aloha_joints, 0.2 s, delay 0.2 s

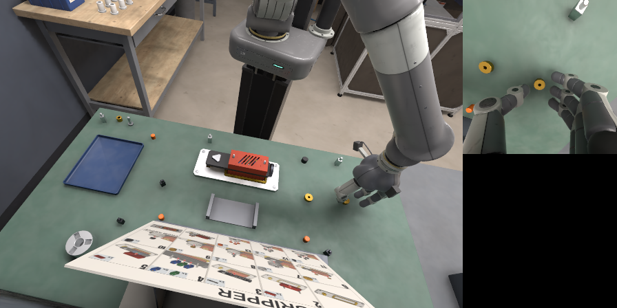R joints -25 56 43 102 -67 52 -49, 351 462 47, 0 0 -100, -68 74 0, 38, tips 0 -32 176, 30 30 178, 0 30 178, -30 30 178. Torso joints 863. Base. Camera 817 231 641, -56 -22 -80, -47 88 9
[-0.443, 0.984, 0.745, 1.783, -1.175, 0.904, -0.863, 0.25, 0.000, -0.032, 0.176, 0.030, 0.030, 0.178, 0.000, 0.030, 0.178, -0.030, 0.030, 0.178, 0.863, 0.000, 0.000, 0.000]

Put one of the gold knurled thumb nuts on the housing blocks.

[-0.454, 1.010, 0.729, 1.776, -1.192, 0.885, -0.876, 0.25, 0.000, -0.032, 0.176, 0.030, 0.030, 0.178, 0.000, 0.030, 0.178, -0.030, 0.030, 0.178, 0.863, 0.000, 0.000, 0.000]
